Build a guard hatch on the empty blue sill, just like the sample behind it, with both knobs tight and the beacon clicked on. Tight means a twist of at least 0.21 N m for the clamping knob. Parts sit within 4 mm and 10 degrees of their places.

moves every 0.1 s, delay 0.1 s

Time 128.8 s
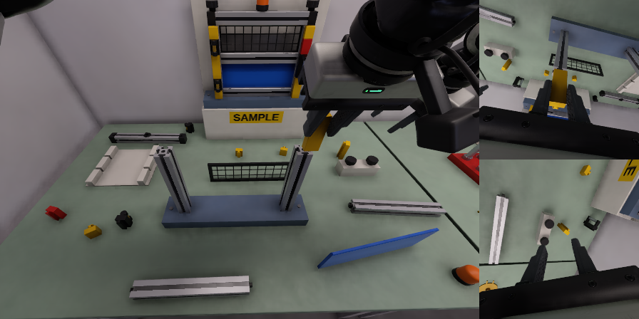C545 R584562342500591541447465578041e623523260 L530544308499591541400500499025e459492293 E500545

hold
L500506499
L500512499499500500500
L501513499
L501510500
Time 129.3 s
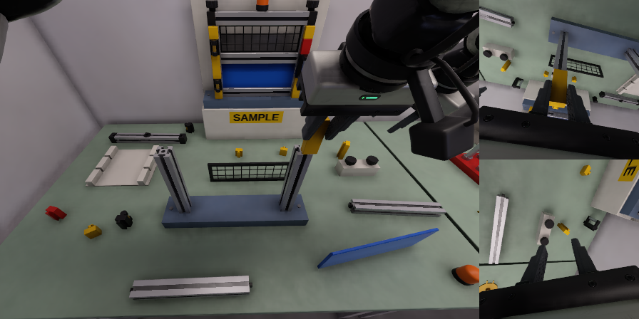C545 R584562342500591541447465578041e623523260 L530547308499592540400500498025e459494294 E500545

L500508500
L500507500
L500505500
hold
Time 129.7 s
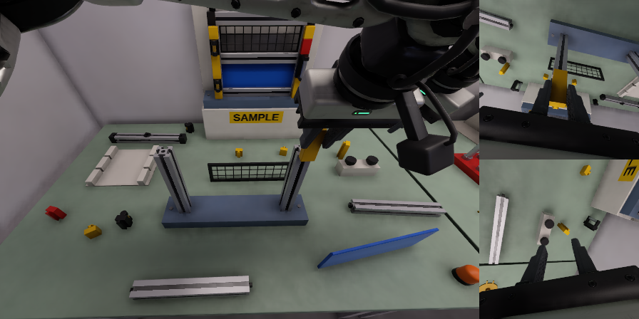C545 R584562342500591541447465578041e623523260 L530550308499592540400500499025e459495294 E500545

hold
hold
L500514500
L500529500
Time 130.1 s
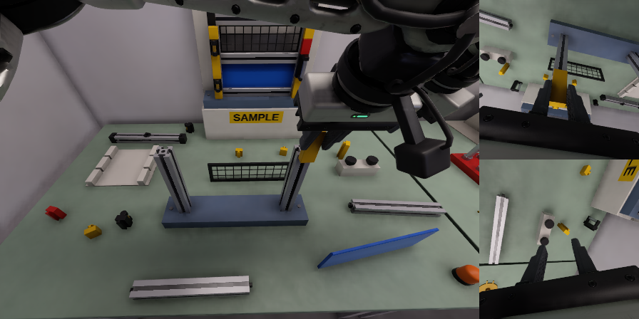C545 R584562342500591541447465578041e623523260 L530553308499592540400500498025e459496295 E500545

L500537500
L500539500
L500540499
L500540500
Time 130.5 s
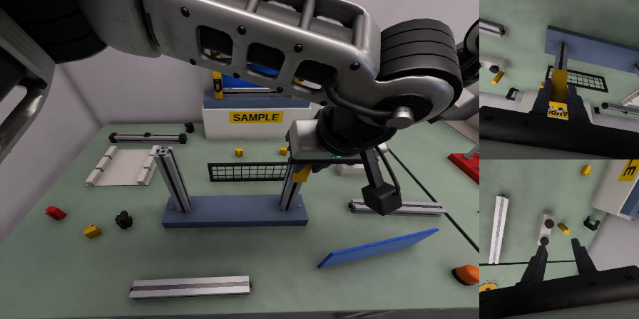C545 R584562342500591541447465578041e623523260 L530570308499592540400500498025e461503298 E500545

L500540500
L500540500
L500540500
L500539500
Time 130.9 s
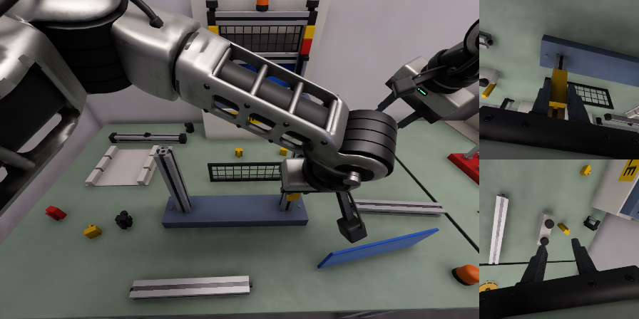C545 R584562342500591541447465578041e623523260 L530585308499592540400500499025e464510299 E500545

L500535500
L500529500
L500521500
L500513500
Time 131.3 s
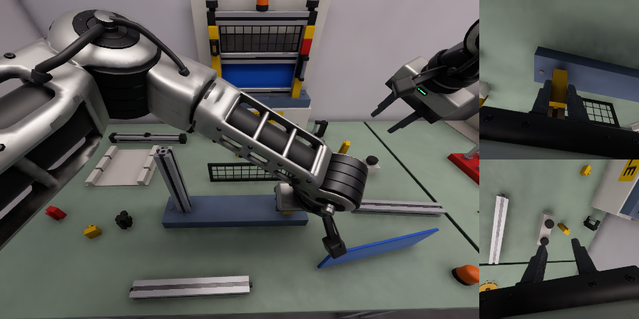C545 R584562342500591541447465578041e623523260 L530600308499592540400500499025e467519300 E500545

L499506500
L500502500
hold
hold
L500501500500500500512
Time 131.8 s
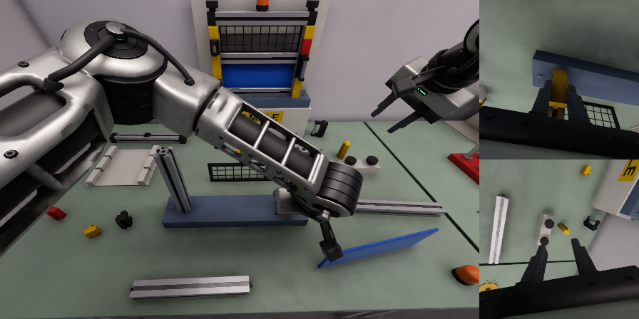C545 R584562342500591541447465578041e623523260 L530602308499592540400500499025e467520301 E500545

hold
hold
hold
L500494496
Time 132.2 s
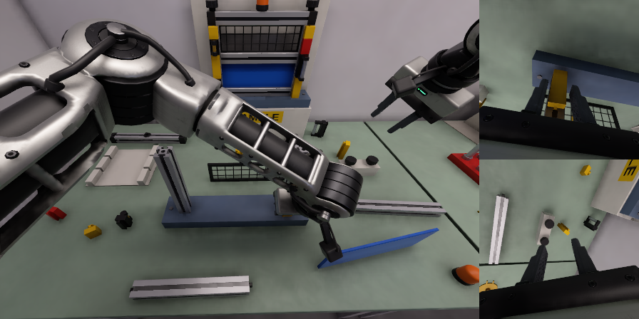C545 R584562342500591541447465578041e623523260 L530602308499591540400500499037e468520300 E500545

L500484488
L494473485500497498500
L483463489500492496500
L474457496500488495500e469470500
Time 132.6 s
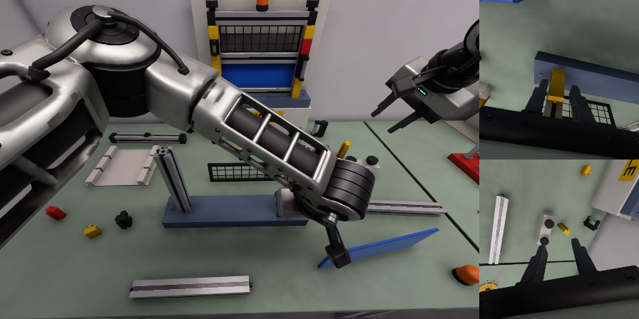C545 R584562342500591541447465578041e623523260 L529596304500592540400501497037e466516300 E500545

L468454500500485494500
L465453503500484493500
L464453504500484493500
L463453504499484493500
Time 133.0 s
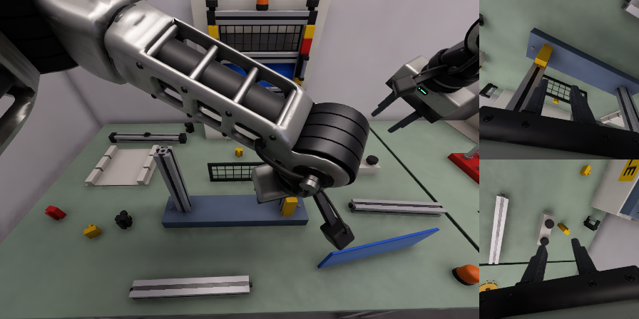C545 R584561342500591541447465578041e623523260 L516576303500591541403510477037e450503300 E500545

L463454505499483493500
L460459507500483493500
L455465510500482493500
L450475514500482493500
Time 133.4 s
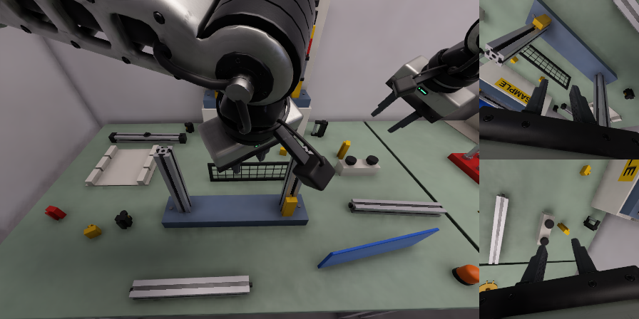C545 R584561342500591541447465577041e623523260 L498554306501591541415522452037e423495293 E500545

L446486518500483493500e444505478
L445494520500483493500
L445498521500483493500
L445500521500484494500
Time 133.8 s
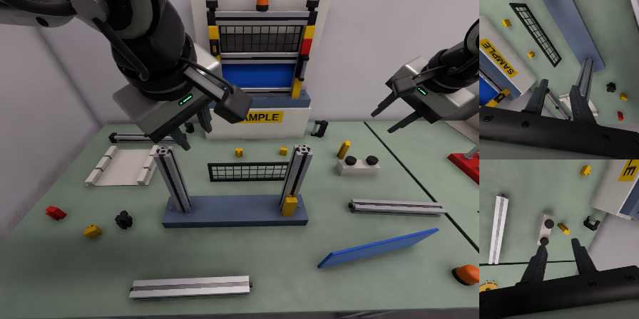C545 R584562342500591541447465577041e623523260 L478549313501591541431530434037e405498285 E500545

L444501521500484494500
L445500521500484493500
L445500521500484493500e470519469
L445501522500484493500e475517470
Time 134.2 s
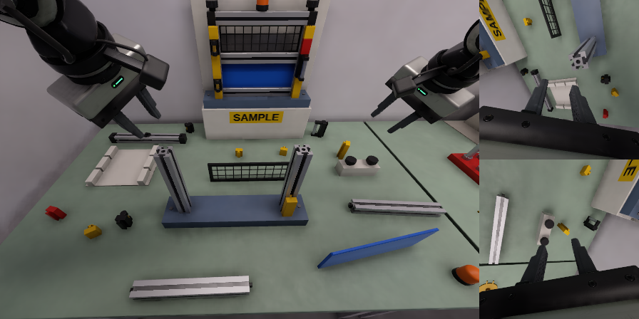C545 R584562342500591541447465578041e623523260 L451549323501591541455537418037e384510269 E500545

L446502522500484493500e481515474
L447508523500483493500
L450516525500483493500
L457523525500484494500
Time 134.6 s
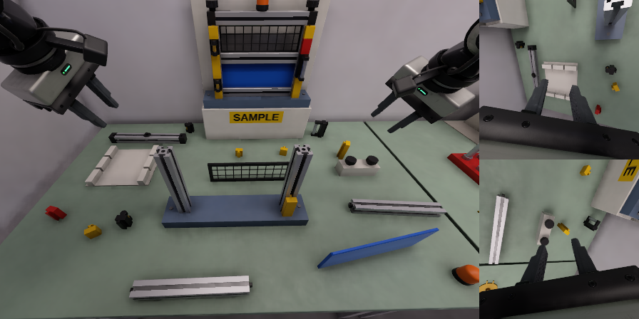C545 R584562342500591541447465577041e623523260 L427552333501591540481540410037e377517260 E500545

L466526522501486495500
L478521516501489496500
L489511509
L497504504500498499500
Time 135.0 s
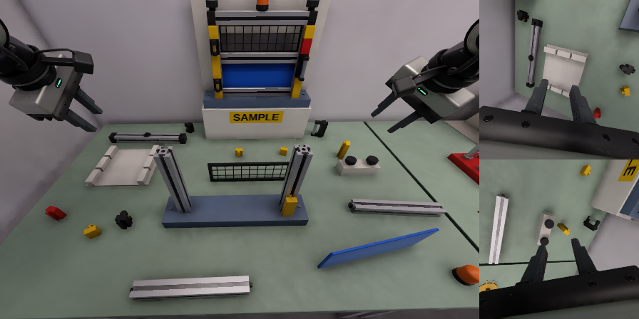C545 R584562342500591541447465578041e623523260 L414561341500591541501541409037e375521258 E500545

hold
hold
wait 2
B500500501
B500500509
